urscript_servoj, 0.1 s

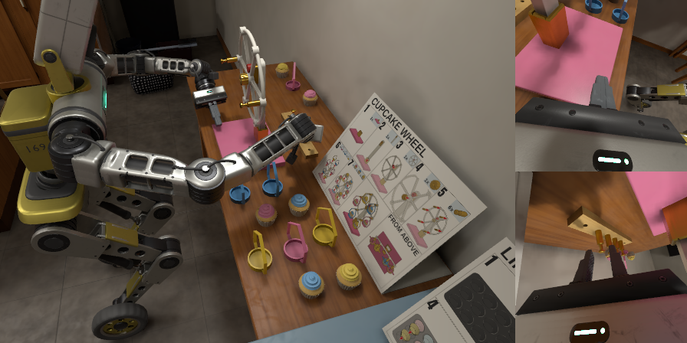R joints 81 28 -75 54 -72 56 -44, 665 -106 84, 36 64 -67, -87 49 0, 28. L joints 46 52 -50 110 -77 56 -45, 427 81 52, 9 -82 -56, -99 -11 0, 0. Torso joints 235. Base. Camera 274 -897 768, 21 69 -70, 96 -29 0
servoj([1.4107, 0.4808, -1.3083, 0.9396, -1.2506, 0.9818, -0.7749]) # right
rq_move(190) # right
servoj([0.8076, 0.9118, -0.8808, 1.9268, -1.3365, 0.9850, -0.7787]) # left
rq_move(255) # left
set_torso([0.235])
set_base([0.000, 0.000, 0.0000])

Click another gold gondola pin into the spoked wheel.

servoj([1.4032, 0.4408, -1.3077, 0.8876, -1.2503, 0.9750, -0.7967]) # right
rq_move(254) # left
